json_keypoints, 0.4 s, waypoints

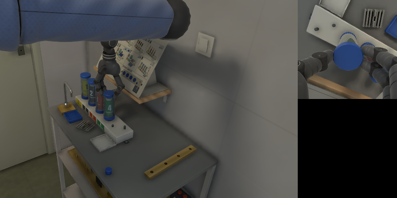R 820 -173 201, 1 -1 -100, 8 100 -1, 49, tips 0 -36 176, 15 35 178, -15 35 178. Base. Camera -124 -708 814, 81 28 -51, 37 -92 8
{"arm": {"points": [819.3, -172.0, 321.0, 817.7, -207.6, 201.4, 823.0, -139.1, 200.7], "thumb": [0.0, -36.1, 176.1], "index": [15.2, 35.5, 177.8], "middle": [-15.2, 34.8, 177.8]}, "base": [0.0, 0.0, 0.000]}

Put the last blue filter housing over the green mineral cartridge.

{"arm": {"points": [819.4, -170.7, 321.1, 798.8, -187.6, 201.1, 840.6, -153.4, 201.2], "thumb": [0.0, -16.0, 170.9], "index": [15.2, 18.7, 173.2], "middle": [-15.2, 20.9, 174.3]}, "base": [0.0, 0.1, 0.000]}
